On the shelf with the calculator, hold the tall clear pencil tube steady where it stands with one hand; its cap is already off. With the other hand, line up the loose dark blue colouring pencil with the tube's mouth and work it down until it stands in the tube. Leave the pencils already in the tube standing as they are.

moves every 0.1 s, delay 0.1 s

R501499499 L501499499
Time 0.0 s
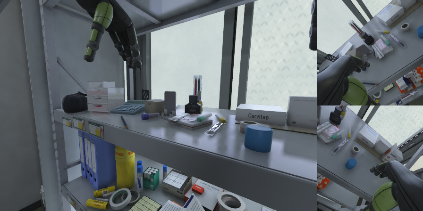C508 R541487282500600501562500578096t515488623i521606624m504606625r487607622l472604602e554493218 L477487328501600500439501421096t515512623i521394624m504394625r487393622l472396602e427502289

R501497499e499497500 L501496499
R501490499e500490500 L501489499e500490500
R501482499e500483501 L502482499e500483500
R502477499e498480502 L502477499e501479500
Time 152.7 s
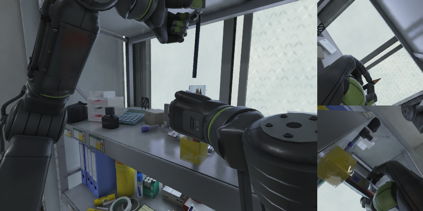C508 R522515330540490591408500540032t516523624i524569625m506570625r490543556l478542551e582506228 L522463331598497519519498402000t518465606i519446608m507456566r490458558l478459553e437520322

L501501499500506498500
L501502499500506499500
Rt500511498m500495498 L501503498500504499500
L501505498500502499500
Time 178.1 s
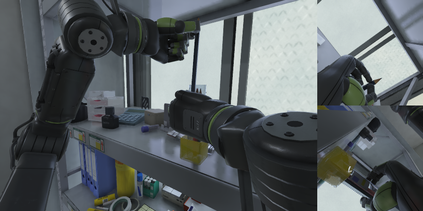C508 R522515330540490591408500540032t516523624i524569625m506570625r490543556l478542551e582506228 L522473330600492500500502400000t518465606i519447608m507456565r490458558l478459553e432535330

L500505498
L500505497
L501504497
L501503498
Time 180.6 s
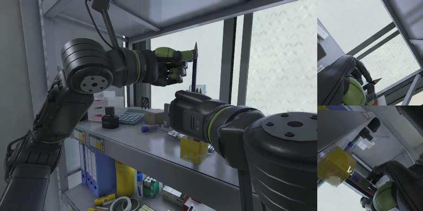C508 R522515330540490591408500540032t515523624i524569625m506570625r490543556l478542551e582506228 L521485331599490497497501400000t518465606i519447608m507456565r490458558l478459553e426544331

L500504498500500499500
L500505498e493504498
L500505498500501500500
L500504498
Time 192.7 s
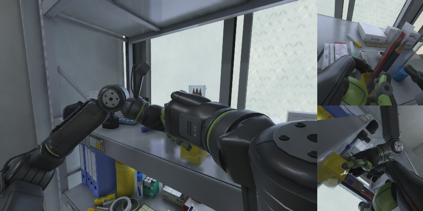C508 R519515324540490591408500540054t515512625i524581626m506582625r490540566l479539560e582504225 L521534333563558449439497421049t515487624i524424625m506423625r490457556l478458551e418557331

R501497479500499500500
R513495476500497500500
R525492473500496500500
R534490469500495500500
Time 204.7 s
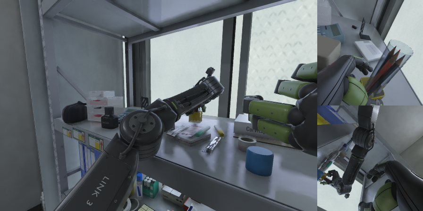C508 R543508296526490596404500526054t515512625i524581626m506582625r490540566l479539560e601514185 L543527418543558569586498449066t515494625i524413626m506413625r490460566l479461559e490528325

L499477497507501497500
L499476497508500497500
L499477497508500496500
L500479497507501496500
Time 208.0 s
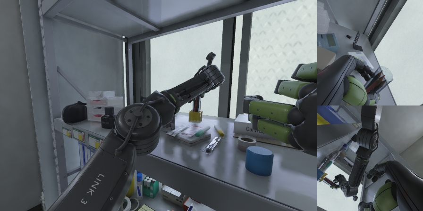C508 R543508296526490596404500526054t515512625i524581626m506582625r490540566l479539560e601514185 L543511417548543577585500447032t515479624i524432625m506433625r490460561l479461554e489524322

L499497499
L499496499500501499500
L498497499500504499500r499499498l500499499
L497498499501507500500
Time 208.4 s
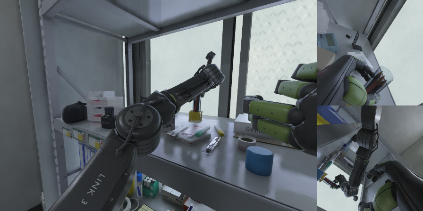C508 R543508296526490596404500526054t515512625i524581626m506582625r490540566l479539560e601514185 L543510417549542576584500446032t515479625i524432625m506433625r491460558l479461553e489524322

L496498500501511500500e474494506
L495498501500515500500r500499499l500499499
L495498501500517500500
L496499501500518500500
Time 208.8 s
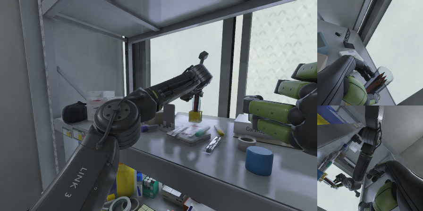C508 R543508296526490596404500526054t515512625i524581626m506582625r490540566l479539560e601514185 L543510417562542566573500431032t515479625i524432625m506433625r490459557l478459552e478522325

L497499502500519500500r500498499l500499499
L497498502500518500500
L497498501500518500500
L498498501500518499500
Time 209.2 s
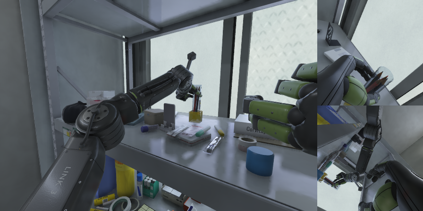C508 R543508296526490596404500526054t515512625i524581626m506582625r490540566l479539560e601514185 L543510418578543546551500414032t515479625i524432625m506433625r490457556l478458550e467525329

L498498502501517499500
L497498502501515500500
L498499501501511500500
L499498500501507500500
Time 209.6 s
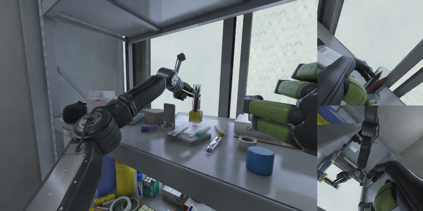C508 R543508296526490596404500526054t515512625i524581626m506582625r490540566l479539560e601514185 L542510419587542526529500404032t515479625i524432625m506433625r490457556l478458550e463529333

hold
L500499497500501500500
hold
hold
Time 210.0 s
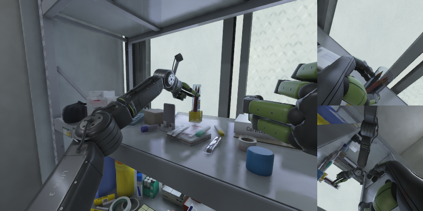C508 R543508296526490596404500526054t515512625i524581626m506582625r490540566l479539560e601514185 L542510419588542522524501403032t515479625i524432625m506433625r490457556l478458550e463531333

hold
hold
L501499498
L502499497
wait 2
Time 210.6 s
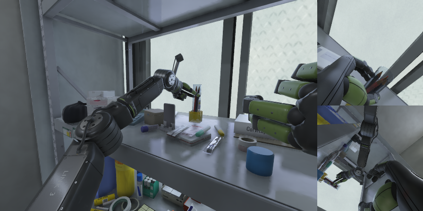C508 R543508296526490596404500526054t515512625i524581626m506582625r490540566l479539560e601514185 L543510419588542522524501403032t515479625i524432625m506433625r490457556l478458550e463531333

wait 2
L499499498
L499500498
L500500498
L500501498
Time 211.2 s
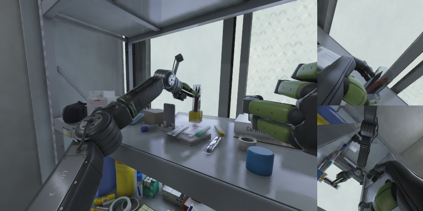C508 R543508296526490596404500526054t515512625i524581626m506582625r490540566l479539560e601514185 L542511419588542522524501403032t515479625i524432625m506433625r490457556l478458550e463531333

hold
L499500498
L500500498
L500501498
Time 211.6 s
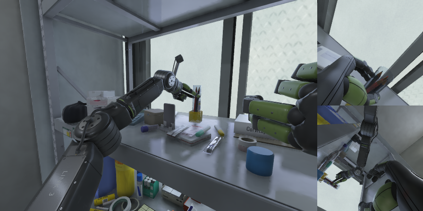C508 R543508296526490596404500526054t515512625i524581626m506582625r490540566l479539560e601514185 L542511419588542522524501403032t515479625i524432625m506433625r490457556l478458550e462531334

hold
L500498498
hold
hold
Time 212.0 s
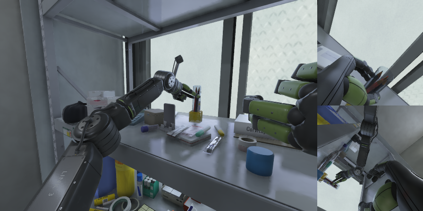C508 R543508296526490596404500526054t515512625i524581626m506582625r490540566l479539560e601514185 L542512419588542522524501403032t515479625i524432625m506433625r490457556l478458550e462531334

hold
hold
hold
Lt501491498i500505499m500503499
L499499498t500497500i500501500m500501500
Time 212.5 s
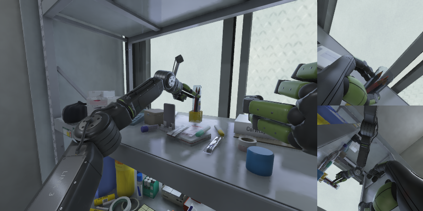C508 R543508296526490596404500526054t515512625i524581626m506582625r490540566l479539560e601514185 L543511419588542522524501403032t515479625i524432625m506433625r490457556l478458550e462531334

Lt500501500i500499500m500499500
Lt500503500i500497500m500497500
Lt500505500i500494500m500493500
Lt500515500i500483500m500483500r500501502l500501501
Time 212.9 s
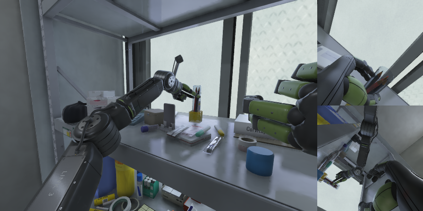C508 R543508296526490596404500526054t515512625i524581626m506582625r490540566l479539560e601514185 L542512419588542522524501403036t515481625i524430626m506431625r490457556l478458550e462531334

Lt500511500r500502506l500501504
Lt500506500i500491500r500501504l501502507
Lr500501506
Lr500501505l500500502
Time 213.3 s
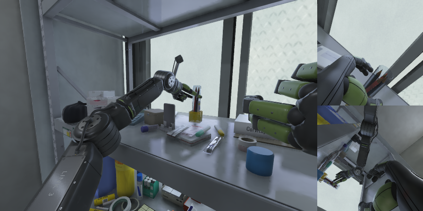C508 R543508296526490596404500526054t515512625i524581626m506582625r490540566l479539560e601514185 L542512419588542522524501403064t515493625i524414626m506415625r490459560l478460555e462531334

Lr500502503l500500502
Lr500500502
L499498498
Lr500500501
L498498498l501501501
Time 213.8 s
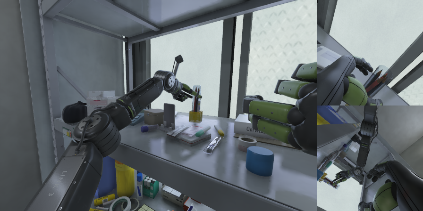C508 R543508296526490596404500526054t515512625i524581626m506582625r490540566l479539560e601514185 L542512419588542522524501403064t515493625i524414626m506414625r490460565l478460559e462531334

L498499497
L496498497
L490496496
L483494494
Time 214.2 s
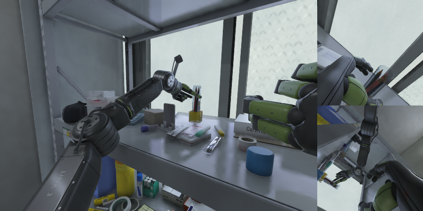C508 R543508296526490596404500526054t515512625i524581626m506582625r490540566l479539560e601514185 L541511418588542522524501403064t515493625i524414626m506414625r490460566l479461559e461531334

L480492493
L478491493
L477492492500498501500
L475491491499496501500
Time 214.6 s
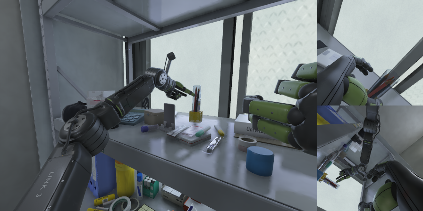C508 R543508296526490596404500526054t515512625i524581626m506582625r490540566l479539560e601514185 L533509416588542522524501403064t515493625i524414626m506414625r490460566l479461559e453531334

L468490488499494502500
L459488485499491503500
L453486484498490503500e470493488
L451486484498489503500e473493487
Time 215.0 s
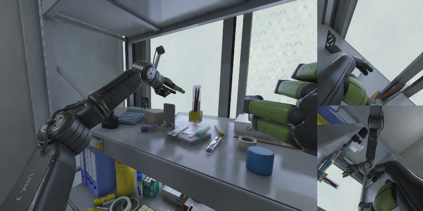C508 R543508296526490596404500526054t515512625i524581626m506582625r490540566l479539560e601514185 L519505412584545530534500406064t515493625i524414626m506414625r490460566l479461559e442530331

L451486483498488504500e476495488
L451487484498488504500e478497488
L452490484498488504500
L452496484498488504500
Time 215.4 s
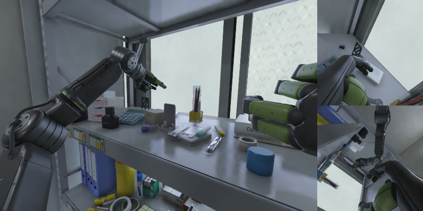C508 R543508296526490596404500526054t515512625i524581626m506582625r490540566l479539560e602514185 L496500406576549543550499413064t515493625i524414626m506414625r490460566l479461559e430528326

L455501485498488503500
L458507486498489503500
L461512487499489502500e480518498
L463516488499489502500e483523502
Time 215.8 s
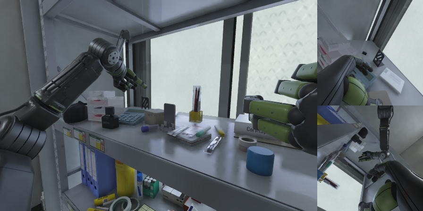C508 R543508296526490596404500526054t515512625i524581626m506582625r490540566l479539560e602514185 L475501401564554554565499424064t515493625i524414626m506414625r490460566l479461560e420531322

L464519489498489502500
L465520489498489502500
L465520488498489502500
L468518489498490502500
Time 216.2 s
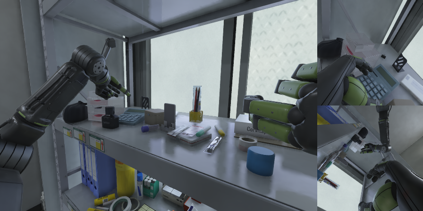C508 R543508296526490596404500526054t515512625i524581626m506582625r490540566l479539560e602514185 L459510397553557563577500436064t515493625i524414626m506414625r490460566l479461560e412541322

L475514492499492502500
L483510494499495501500
L492504496
L499500498500499500500
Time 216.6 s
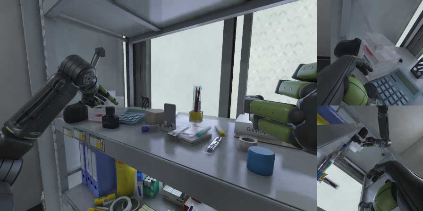C508 R543508296526490596404500526054t515512625i524581626m506582625r490540566l479539560e602514185 L447517394544559568584500446064t515493625i524414626m506414625r490460566l479461560e407548320

hold
hold
hold
Lt500501499m500501500
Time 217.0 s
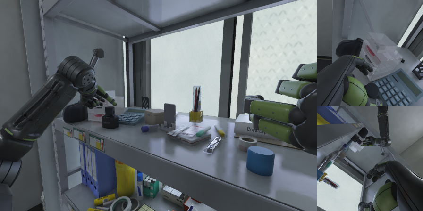C508 R543508296526490596404500526054t515512625i524581626m506582625r490540566l479539560e602514185 L446518394543559568585500447064t515493625i524414626m506414625r490460566l479461560e407549320

L501502499t500497499i500503499m500504500
L501506499t500496500
L501509499t500498500i500499500m500501500
L502509499t501494500i499502500m500503500r500500499l500500499
L502509499t501500500i500501500m500501500r500499500l500500501
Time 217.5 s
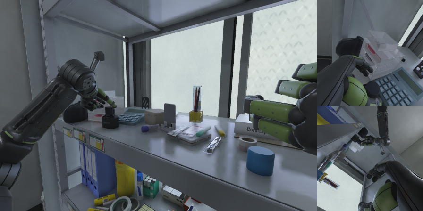C508 R543508296526490596404500526054t515512625i524581626m506582625r490540566l479539560e602514185 L446520394543559568585500447059t515490624i524416625m506417625r490460566l479461560e406551320

L501509499t500495500i500504500m500503500r500500499l500500499
L501508500t500501500i500501500m500499500r500500501l500500501
L501506500
hold
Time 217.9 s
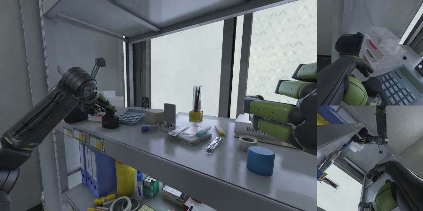C508 R543508296526490596404500526054t515512625i524581626m506582625r490540566l479539560e602514185 L447525395543559568585500447053t515487624i524418625m506419625r490460566l479461559e405554320

hold
Lt500495500i500505500m500505500
hold
L501499498t500495500i500505500m500505500
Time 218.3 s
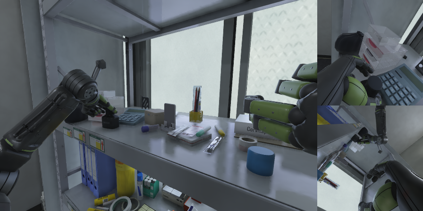C508 R543508296526490596404500526054t515512625i524581626m506582625r490540566l479539560e602514185 L447526395543559568585500447053t515488624i524419625m506419625r490460567l479461560e405554320

Lt500496500i500505500m500505500
Lt500496500i500505500m500505500
Lt500496500i500505500m500505500
Lt500496500i500505500m500505500
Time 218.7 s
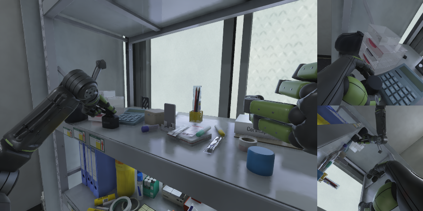C508 R543508296526490596404500526054t515512625i524581626m506582625r490540566l479539560e602514185 L447526395543559568585500447040t515481624i524426625m506426625r490460567l479461560e405554320

Lt500501500i500505500m500505500
Li500505500m500505500
Li500505500m500500499
Li500505500m500499500
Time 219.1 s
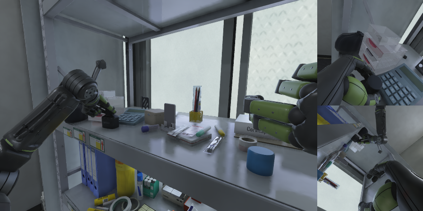C508 R543508296526490596404500526054t515512625i524581626m506582625r490540566l479539560e602514185 L447526395543559568585500447034t515481624i524432625m506432626r490460567l479461560e405554320

Lt500496500i500501500m500502500r500500499l500500499
Lt500490499i499502499m500505499r500500498l500500498
Lt501485497i499505498m500507498r500500497l501500497
Lt501485497i499507498m500507498r500500497
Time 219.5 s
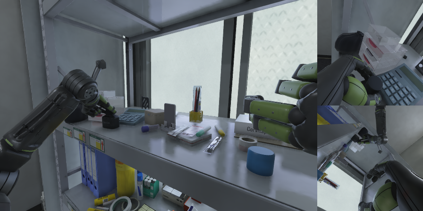C508 R543508296526490596404500526054t515512625i524581626m506582625r490540566l479539560e602514185 L447526395543559568585500447032t515481625i524434626m506433625r490460566l479461559e405554320

Lt501485497i499509498m500508498r500500497l501499497
Lr500500497
L500498498r500500497l500500498
Li499508498r500500497l500500498
hold
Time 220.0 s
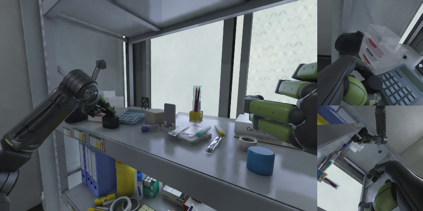C508 R543508296526490596404500526054t515512625i524581626m506582625r490540566l479539560e602514185 L447526395543559568585500447030t515479624i524434626m507434625r490460561l479460555e405554320

Lr500499497l500499498
L501494498
L501486498
L502476497501501501500r499499499l500499499
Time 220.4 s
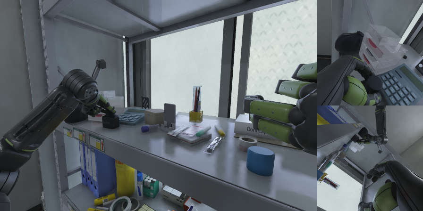C508 R543508296526490596404500526054t515512625i524581626m506582625r490540566l479539560e602514185 L447525395543559568585500447030t515479624i524434626m507434625r491459558l479460553e405554320

L502469497
L502466497
L503466497t502485497r500499499l500499499
L505467496
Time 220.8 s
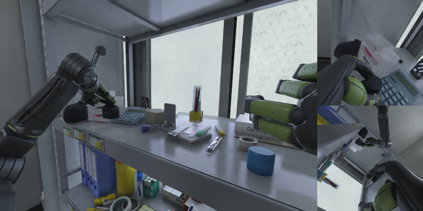C508 R543508296526490596404500526054t515512625i524581626m506582625r490540566l479539560e602514185 L448514394543559568584501446030t515479624i524434626m507434625r490459557l478459552e409546321

L509468495
L517471494
L527476491
L536481490e520477500
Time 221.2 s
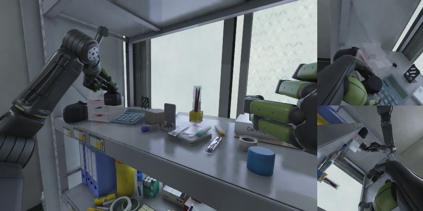C508 R543508296526490596404500526054t515512625i524581626m506582625r490540566l479539560e602514185 L452500393543559568584501446030t515479624i524434626m507434625r490458556l478458551e417535322

L540484489e521478499
L541487489
L541490491500499500500
L541491494
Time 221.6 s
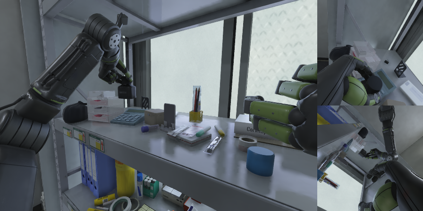C508 R543508296526490596404500526054t515512625i524581626m506582625r490540566l479539560e602514185 L468494389543559568584501446030t515479624i524434626m507434625r490458556l478458551e426526322

L542493497500499499500
L543495499
L543497501500499500500e533487499
L542498503e534488498
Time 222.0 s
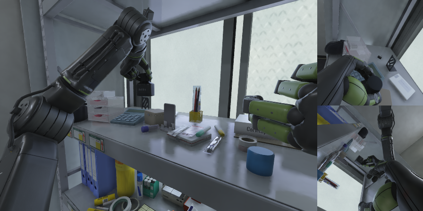C508 R543508296526490596404500526054t515512625i524581626m506582625r490540566l479539560e602514185 L487491389542559569585500448030t515479624i524434626m507434625r490458556l478458551e440519323

L542498503501499500500e536491498
L542499503501498500500e539492498
L542499503t503485497m499508497r500499500
L543499504500499499500
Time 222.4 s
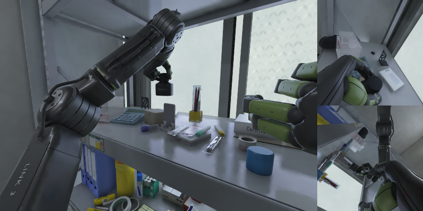C508 R543508296526490596404500526054t515512625i524581626m506582625r490540566l479539560e601514185 L505491391540559570586501450030t515479624i524434626m507434625r490458556l478458551e456515322

L543499504500499499500
L541500503501499500500
L540501503501498500500
L532507503
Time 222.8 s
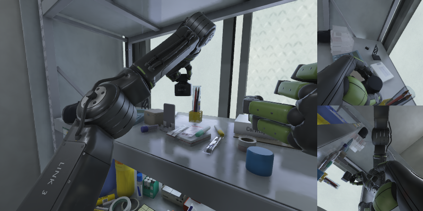C508 R543508296526490596404500527054t515512625i524581626m506582625r490540566l479539560e601514185 L524492393539559571587500451030t516480624i524434626m506434625r490457556l478458551e477514318

L519517502
L507524504
L499527505
L497528504e483508516
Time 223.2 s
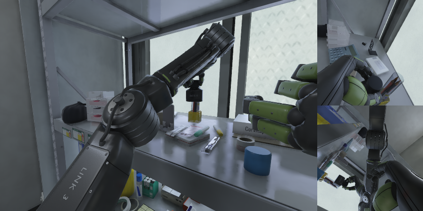C508 R543508296526490596404500526054t515512625i524581626m506582625r490540566l479539560e600514185 L535499396538558572588501452030t516480624i524434626m506435625r490457556l478458551e485517319

L499528503
L500526501
L501523500
L500520499
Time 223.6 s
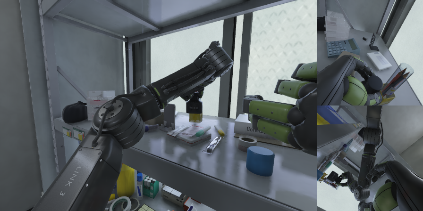C508 R543508296526490596404500526054t515512625i524581626m506582625r490540566l479539560e601514185 L535512397539558572588501452030t516480624i524434626m506435625r490457556l478458551e478522325

L499517499t500485497m500507497
L499515499
L498513498
L499509498
